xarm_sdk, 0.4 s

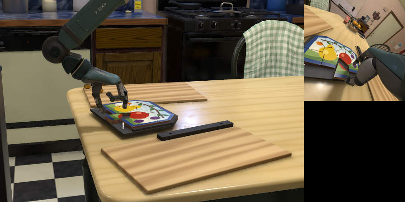R 309 50 813, 22 8 -97, 97 5 22, 31, tips 15 15 124, 15 79 126, 7 44 74. Base. Camera 409 -1138 1198, 1 96 -29, 100 0 2
arm.set_servo_cartesian([309.2, 49.7, 813.4, 167.0, -4.0, 93.9])
arm.set_gripper_position(276)
arm.move_thumb(14.9, 15.1, 124.3)
arm.move_index(14.6, 78.5, 125.5)
arm.move_middle(6.5, 43.9, 74.0)
base.move(0.0, 0.0, 0.0)

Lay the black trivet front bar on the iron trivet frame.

arm.set_servo_cartesian([309.3, 49.2, 787.9, 166.3, -4.8, 92.9])
arm.set_gripper_position(277)
arm.move_thumb(14.8, 15.2, 124.3)
arm.move_index(14.6, 78.1, 125.6)
arm.move_middle(6.5, 43.9, 73.6)
